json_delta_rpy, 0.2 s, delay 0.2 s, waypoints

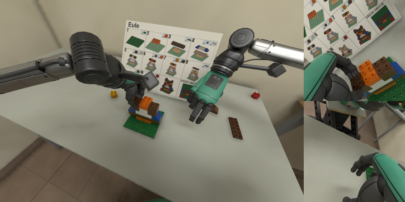R 417 -226 91, 1 0 -100, -64 77 -1, 55, tips 15 12 124, 24 81 125, 6 82 125, -10 40 66, -21 39 60. L 492 -13 101, 1 -2 -100, -86 51 -2, 25, tips 14 -26 124, 23 -66 125, 6 -66 125, -10 -43 56, -22 -42 51. Base. Head -9 29. Camera 220 -14 385, 67 -14 -73, -15 -99 5

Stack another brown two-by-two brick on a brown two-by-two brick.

{"right": {"position": {"x": 0.9, "y": -0.2, "z": 0.1}, "rotation": {"roll": 0.0, "pitch": 0.1, "yaw": 0.7}, "thumb": {"thumb_x": 0.1, "thumb_y": -0.5, "thumb_z": -0.3}, "index": {"index_x": 0.0, "index_y": -0.1, "index_z": 0.0}, "middle": {"middle_x": 0.0, "middle_y": 0.1, "middle_z": 0.0}, "ring": {"ring_x": 0.0, "ring_y": -0.1, "ring_z": 0.0}, "little": {"little_x": 0.2, "little_y": 0.0, "little_z": 0.1}}, "left": {"position": {"x": 0.2, "y": 0.0, "z": 0.6}, "rotation": {"roll": 0.1, "pitch": 0.3, "yaw": 0.0}, "grip": 0.13, "thumb": {"thumb_x": 0.0, "thumb_y": 1.0, "thumb_z": 0.0}, "index": {"index_x": 0.0, "index_y": -1.0, "index_z": 0.0}, "middle": {"middle_x": 0.0, "middle_y": -1.0, "middle_z": 0.0}, "ring": {"ring_x": -0.1, "ring_y": -0.3, "ring_z": -0.2}, "little": {"little_x": 0.4, "little_y": 0.0, "little_z": 0.0}}, "head": {"pan": 0.1, "tilt": 0.0}}
